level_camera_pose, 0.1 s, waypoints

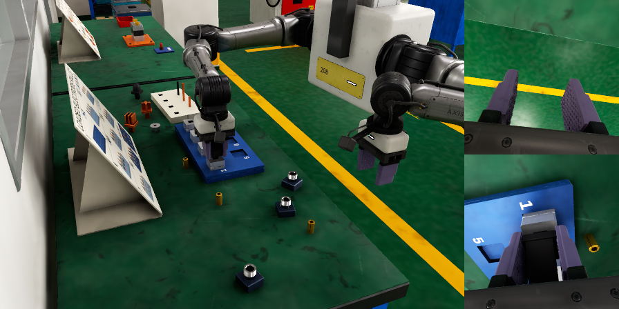R -44 561 975, 0 100 0, -94 0 -35, 33. L 305 481 753, 0 100 0, -35 0 94, 52. Base. Camera 630, 0 51 86, 100 0 0
R489640494500600500406500465033 L576620438500600500465500594052 B500500500

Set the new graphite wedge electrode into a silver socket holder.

R489641494500600500406500465000 L576620438500600500464500593052
